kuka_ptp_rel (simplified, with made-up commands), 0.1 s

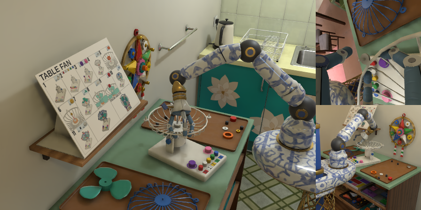R joints 1 44 20 81 28 73 62, 503 259 198, -36 58 -74, 39 -63 -68, 56, tips 0 -42 148, 29 16 146, -29 15 145. Torso joints 542. Base. Camera 114 1444 1007, 35 -81 -47, -91 -40 2

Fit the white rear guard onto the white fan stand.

PTP_REL {A1 0.25, A2 -0.78, A3 -0.13, A4 -0.77, A5 -0.16, A6 1.33, A7 0.46}
GRIP(57.1)
SET_middle({middle_x 0.3, middle_y 1.6, middle_z 0.0})
